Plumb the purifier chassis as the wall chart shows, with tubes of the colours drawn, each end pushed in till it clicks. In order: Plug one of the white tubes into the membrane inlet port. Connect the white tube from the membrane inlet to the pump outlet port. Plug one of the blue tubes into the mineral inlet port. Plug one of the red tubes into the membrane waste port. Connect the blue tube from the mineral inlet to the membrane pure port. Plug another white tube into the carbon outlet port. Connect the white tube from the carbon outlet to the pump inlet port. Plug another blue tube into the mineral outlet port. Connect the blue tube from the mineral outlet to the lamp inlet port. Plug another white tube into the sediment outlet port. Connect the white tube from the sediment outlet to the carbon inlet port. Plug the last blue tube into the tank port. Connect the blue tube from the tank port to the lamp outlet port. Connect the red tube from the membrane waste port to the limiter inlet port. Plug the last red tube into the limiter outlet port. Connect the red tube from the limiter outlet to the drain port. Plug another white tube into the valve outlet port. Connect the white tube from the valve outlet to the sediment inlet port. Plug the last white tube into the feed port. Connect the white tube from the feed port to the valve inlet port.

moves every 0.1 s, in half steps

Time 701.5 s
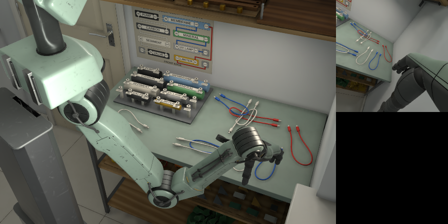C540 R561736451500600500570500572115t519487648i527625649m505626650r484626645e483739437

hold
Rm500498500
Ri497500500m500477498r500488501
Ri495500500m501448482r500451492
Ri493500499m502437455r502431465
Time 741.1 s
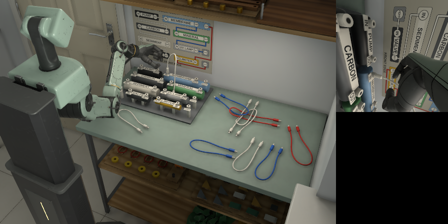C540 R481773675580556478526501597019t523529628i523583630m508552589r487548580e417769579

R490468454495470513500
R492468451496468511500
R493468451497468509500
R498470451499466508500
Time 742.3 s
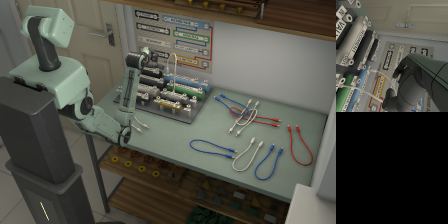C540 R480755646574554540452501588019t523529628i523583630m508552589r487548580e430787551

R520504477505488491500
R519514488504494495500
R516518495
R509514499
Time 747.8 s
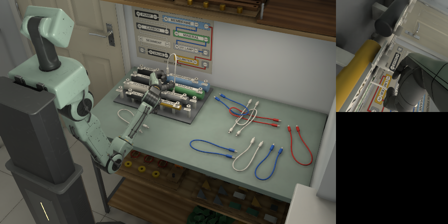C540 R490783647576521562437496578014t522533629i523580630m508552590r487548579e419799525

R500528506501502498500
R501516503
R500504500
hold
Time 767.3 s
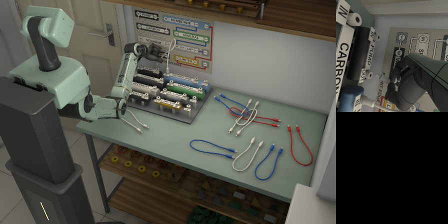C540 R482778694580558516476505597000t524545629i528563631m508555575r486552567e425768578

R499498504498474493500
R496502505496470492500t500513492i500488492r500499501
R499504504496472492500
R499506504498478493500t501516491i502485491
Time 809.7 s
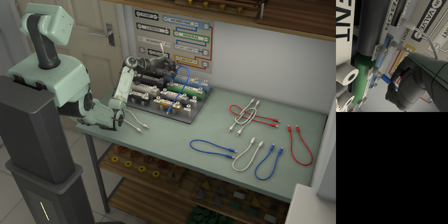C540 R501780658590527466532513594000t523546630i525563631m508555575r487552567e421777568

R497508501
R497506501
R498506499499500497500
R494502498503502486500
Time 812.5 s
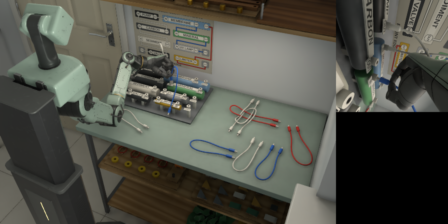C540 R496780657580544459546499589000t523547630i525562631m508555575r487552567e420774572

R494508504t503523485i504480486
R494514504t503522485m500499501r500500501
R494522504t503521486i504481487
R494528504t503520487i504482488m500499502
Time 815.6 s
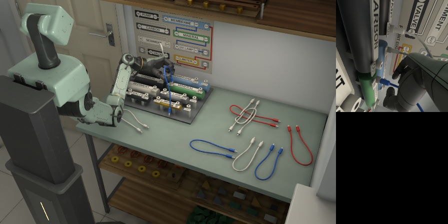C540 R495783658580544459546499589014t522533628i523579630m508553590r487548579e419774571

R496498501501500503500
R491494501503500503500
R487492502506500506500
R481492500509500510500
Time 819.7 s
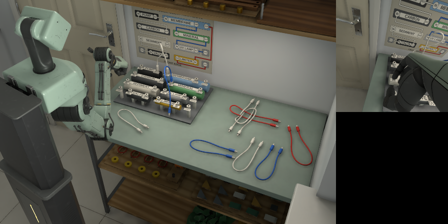C540 R420773651472594520570506571014t522533628i523579630m508553590r487548579e411781556

R503498499 B483501452
B482501448
B482501444
B481501441
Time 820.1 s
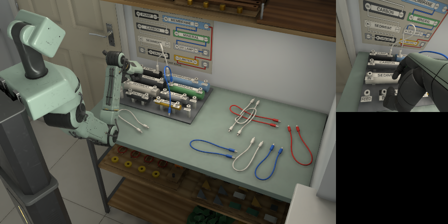C540 R442773638476594525581505559014t522533628i523579630m508553590r487548579e417781546

B479501439
B478501436
B478501434
B478502432
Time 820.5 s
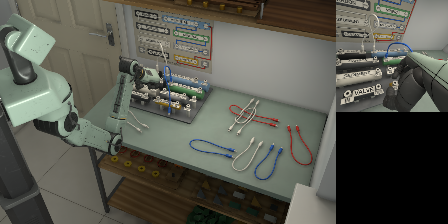C540 R464773619481594529591506542014t522533628i523579630m508553590r487548579e422781533

B478502431
B477502432
R500500500 B476502432
B477502432
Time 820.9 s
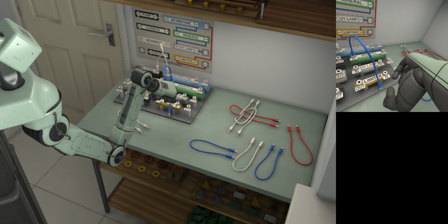C540 R485773593487594532597506522014t522533628i523579630m508553590r487548579e425781518

B477502432
B477502433
B478502434
B479502436
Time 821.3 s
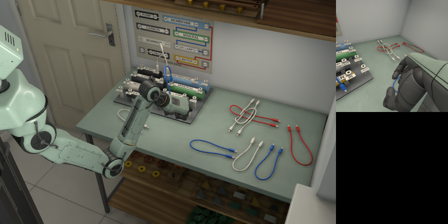C540 R499773563494594534600506501014t522533628i523579630m508553590r487548579e425781503

B479502439
B480502441
B481501444
B483501447
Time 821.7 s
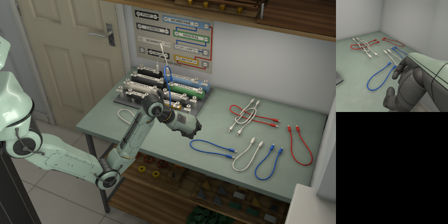C540 R506773536501594535598506483014t522533628i523579630m508553590r487548579e422781490

R499500502 B484501449
B485501452
B486501458
B487501462
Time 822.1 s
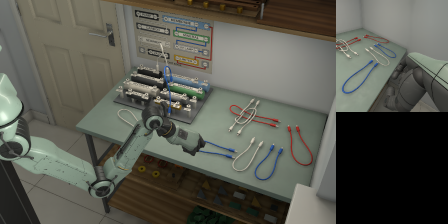C540 R508773514506594534595506469014t522533628i523579630m508553590r487548579e418781480

B489501467
B491501472
B493501476
R499500502 B494501481
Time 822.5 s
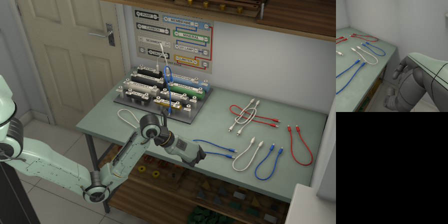C540 R507773500509594533592506460014t522533628i523579630m508553590r487548579e415781474

R499500502 B496501486
R499500502 B497501492
B500501497
B505501501
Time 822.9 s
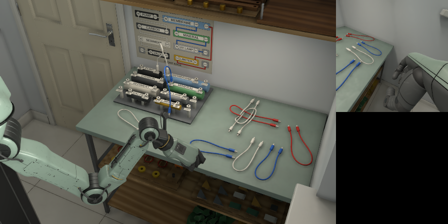C540 R507773497510594533591505458014t522533628i523579630m508553590r487548579e414781473

B512501503
B519501504
R503502499500500500500 B525501505
B532501506
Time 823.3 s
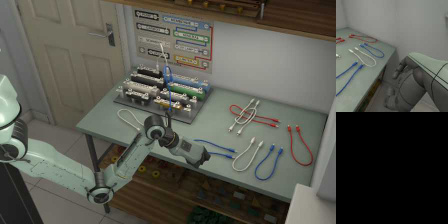C540 R513773500509594533592505461014t522533628i523579630m508553590r487548579e421781473

B538501508
B544500510
B549500512
B553500516
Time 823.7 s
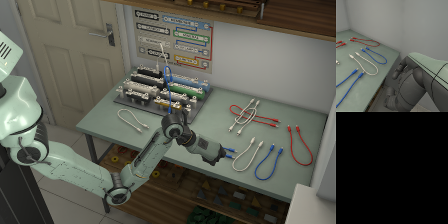C540 R529773502507594534594505465014t522533628i523579630m508553590r487548579e439781472

R502502501 B556500519
B559500521
R499500502 B562501522
B563501524
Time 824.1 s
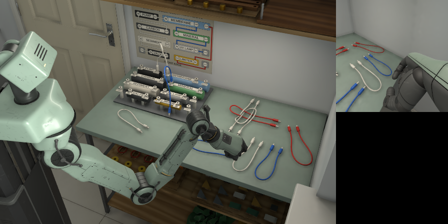C540 R551773508505594534596505472014t522533628i523579630m508553590r487548579e463781471

B563501523
B562500523
B561500524
B559501525
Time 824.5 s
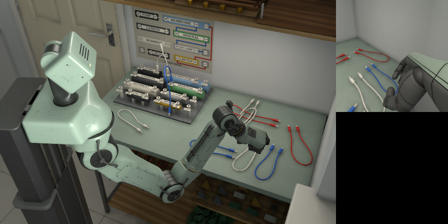C540 R574773516502594535598505479014t522533628i523579630m508553590r487548579e489781472

B557501525
B553501521
B548500519
B543500517
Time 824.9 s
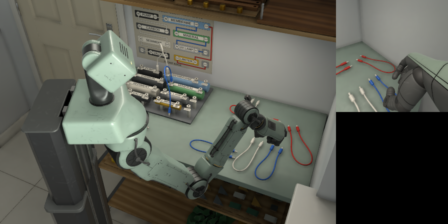C540 R593773524500594534599505485014t522533628i523579630m508553590r487548579e510781475

R499498497 B538500517
B532500515
B526500512
R497498501 B519500508
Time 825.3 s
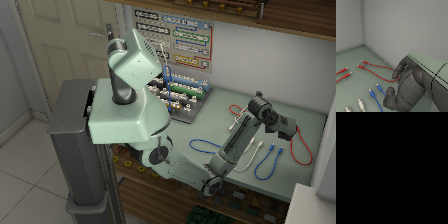C540 R604773530498594534599505490014t522533628i523579630m508553590r487548579e524781478

B511500505
hold
hold
hold
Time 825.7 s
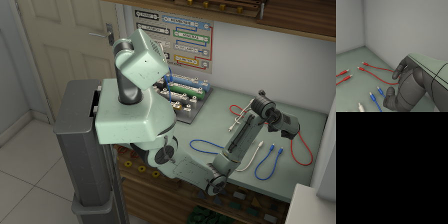C540 R606773532498594534599505490014t522533628i523579630m508553590r487548579e526781479

hold
hold
hold
hold
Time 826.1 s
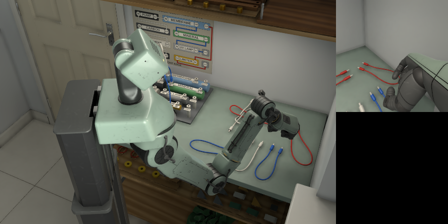C540 R606773532498594535599505490014t522533628i523579630m508553590r487548579e526781479

R511508510
R526520522
R540528533
R550532540
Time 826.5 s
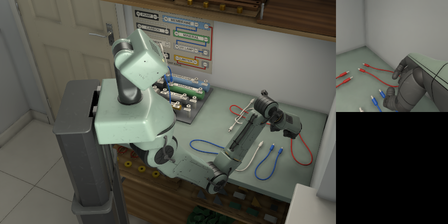C540 R611777536498594534599506490014t522533628i523579630m508553590r487548579e528780480

R561536551
R569536558
R574534561501500498500
R576530562499498497500
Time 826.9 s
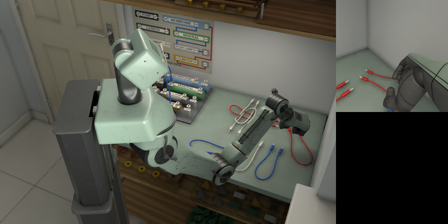C540 R626785548497594534599506491014t522533628i523579630m508553590r487548579e535773486

R571532558
R563534551501498496500
R548542540
R533548526503500497500
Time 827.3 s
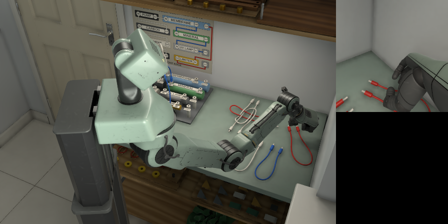C540 R639793559497594533600506493014t522533628i523579630m508553590r487548579e542762492

R518544515
R508536507
R503522503
R500508500
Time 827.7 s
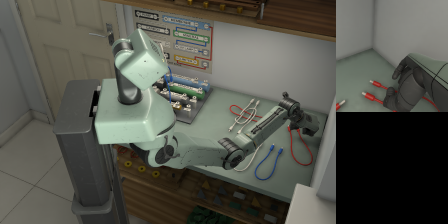C540 R642801562497594534600505493014t522533628i523579630m508553590r487548579e543761492

hold
hold
R503510510i500499500
R504524518t500504500i501496500
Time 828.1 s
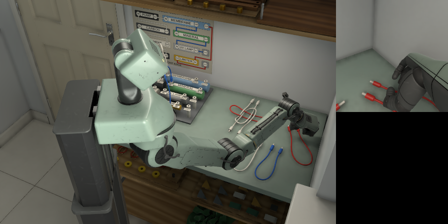C540 R642801562498594534600505493014t522533628i523579630m508553590r487548579e543761493

R505534523500498500500
R503538522t500501500i500498500
R502534513t501507497i501493497m500500497r500500498
R502526505500500500500t499500500i500499500m499500500r500500501
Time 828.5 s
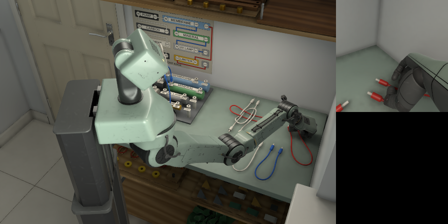C540 R643809567497594534600505494007t523538628i524574630m508553589r487548579e544758495

R502514501t500501500i500498500r500500501
R500504500t500506498i501494498m500500498r500500498
Rt500498501i500501501m501500500r499500500
Rt500498501m500500501r500500501
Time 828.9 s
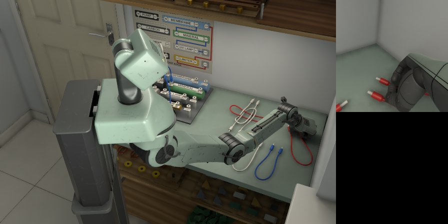C540 R643811567497594534600505494000t523542627i525570629m508553588r486548578e544757495

R500502500t500499502i500501502
R500510500t500504501i500496501
R500518500t500505500i500495500
R501516498t500505500i500495500
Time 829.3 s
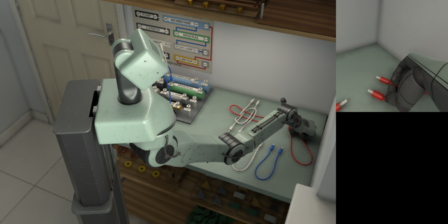C540 R643813567497594534600505494000t522542629i525569631m508552589r487548580e544757495

R499510497t500504500i501495500
hold
R498510499t499504500i500495500
Rt499500500i499500500
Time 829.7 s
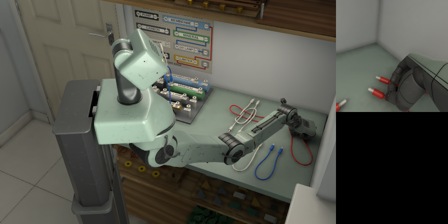C540 R643813567497594534600505494000t523544629i525566631m508552589r487548580e544757495

Rt500509495i501491495m500500498r500500498
Rt502518489i504483489m500500496r500500496
Rt503524485i505478485
R500502500m500500496r500500496
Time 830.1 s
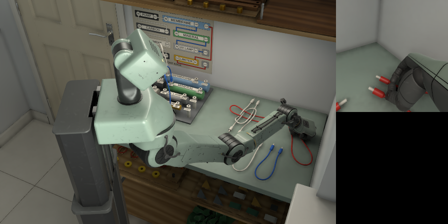C540 R643813567497594534600505494000t523546628i525562629m508552586r487549576e544758495

R500492500m500500496r500500497
R500480500m500500496r500500497
R500468500t502520489i504484490m500500496r500501497
R500460500t501516492i503487493m500500496r500501497
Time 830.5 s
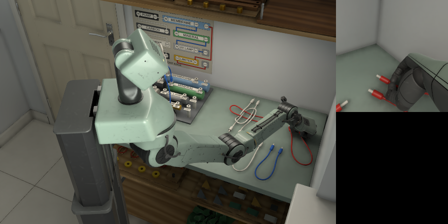C540 R643809567497594534600505494000t523546628i525562629m508553581r487549572e544758495

R500460500t501512494i502490495m500500496r500501497
R500476500t501511494i502490495m500500497r500501497
Rm500501497r500501497
Rr500501498
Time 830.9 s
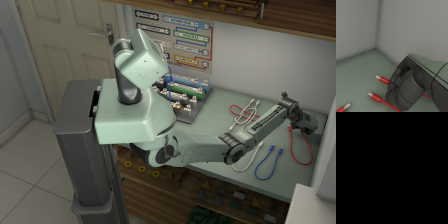C540 R643804567497594534600505494000t523545629i525563630m508553576r487550568e544757495

Rm500501499r500502499
R500496500
R500482500
R497464501
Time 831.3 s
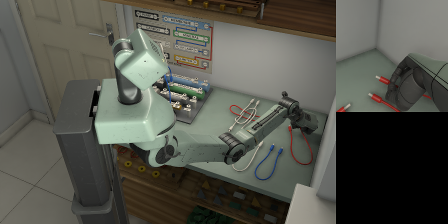C540 R643802567497594534600505494000t523545629i525563630m508554575r487552567e545757495

R492444504
R487430506
R478418514t501513493i502489494
R468412521t501516491i503487492
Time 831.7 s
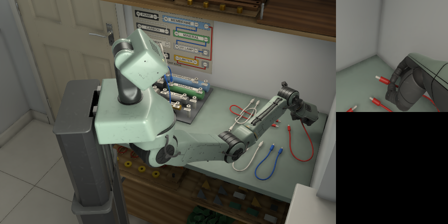C540 R640788568497594534600505494000t523545629i525563630m508554575r487552567e544756497

R457408527499500496500t501518489i503485490
R447410532498500489500t502520488i504483489
R438416538496498482500t502522486i504481487
R433422541494498475500t503523485i505480486r500499500
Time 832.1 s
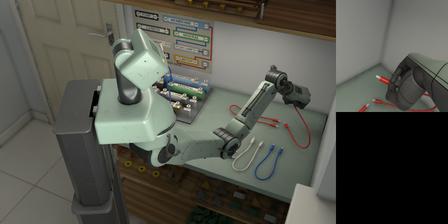C540 R630769575506594533600496494000t523546629i525563630m508554575r487552567e539757503

R428428543491498471500t503524485i505479486
R423434545487498470500t503524484i505479485
R420436549486498468500
R417440550484498467500
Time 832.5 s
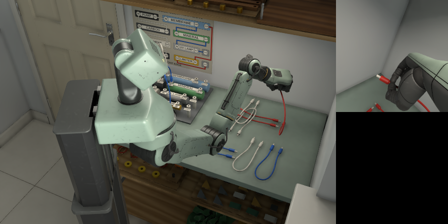C540 R614753584527593526596473497000t523546629i525562630m508554575r487551567e527760511

R417444552481498468500
R415448551479498468500
R415452549477496469500
R417456550476496473500
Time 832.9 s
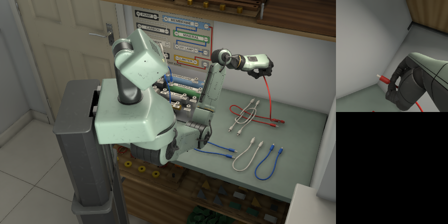C540 R597742595548587513587451504000t523546629i525562630m508554575r487551567e513760520

R420460549475496474500
R421462547473496474500t502522486i504480487
R423464545470494475500t502519489i504484490r500501499
R423466545469492479500t501515491i503487492m500501499
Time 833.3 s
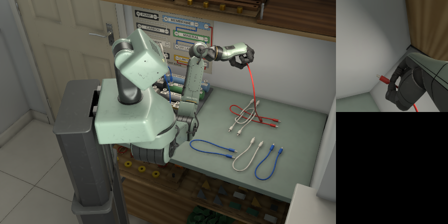C540 R580733604564577498576437519000t523546629i525563630m508554575r487552567e501756527

R428470543469492481500t500512493i502490494
R431472540468492483500
R434476539469490485500t500512494m500499501
R439476536468486487500
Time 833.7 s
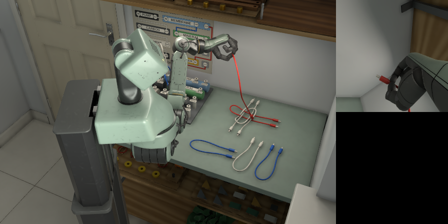C540 R565726613574565485565435539000t524546629i526563630m508555575r487552567e491751533

R442480533468484489500
R445480532468484489500r500499501
R448482529467484491500
R452486528468482493500
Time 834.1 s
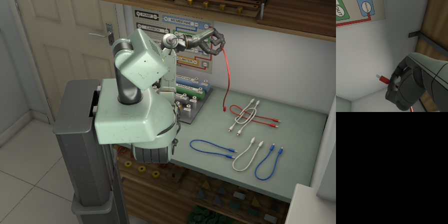C540 R553721620581554479554443562000t524546629i526563631m508554575r487552567e485748536

R455488527470478494500
R458488524472478495500
R461490522472476497500
R463490521473474497500
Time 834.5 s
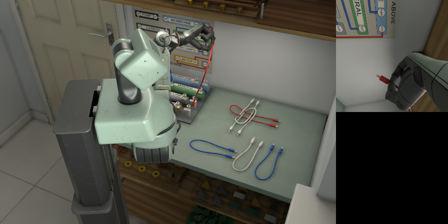C540 R544718626587546482539457581000t524546629i526563631m508554575r487551567e481747536

R466492518475474498500t500513493i502488493
R467494516475472498500t501515491i503486491
R470494515477472499500t500512493i502489493
R471496516479470499500t501514492i503487492
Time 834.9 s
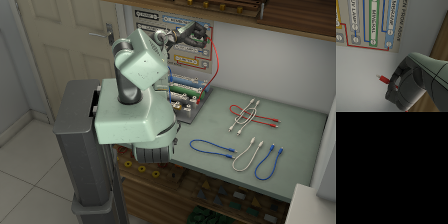C540 R537717630590542492520474594000t524546629i525563631m508554575r487551567e479748536

R474498514478468501500t501517490i503485490
R479498512480468502500t501519489i503483489
R482498509482468502500t502521487i504481487
R482502509484468503500t503523485i505479485
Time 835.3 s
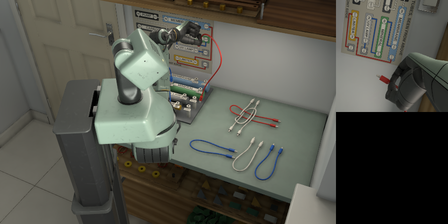C540 R531716634590542508496489599000t524547629i525563630m508554575r487551567e480749535

R485504507486468504500t503524484i505478484
R489504507487470502500
R492502504490474503500
R493504502492478504500
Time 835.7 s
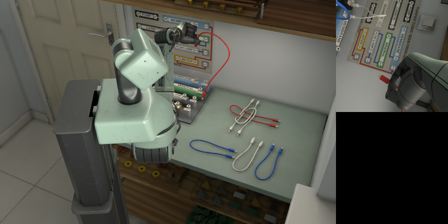C540 R528717636586545524474498597000t524547629i525563630m508554575r487551567e484750535

R497504501495484502500
R497506501497490503500t502522486i504480486
Rt502520488i504482488
R500500500500498500500t501516491i503485491m500501499r499501498
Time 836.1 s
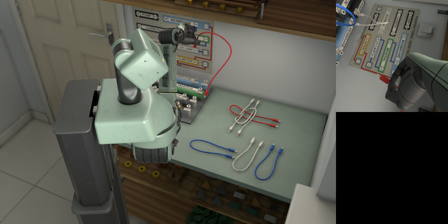C540 R527719637583547530466500594000t524547629i525563630m508554575r487551567e486751534

Rt500512493i502489493m500501498
Rt500511494i502489494m500500499r500501499
Rm500500501r500500501
R500500500
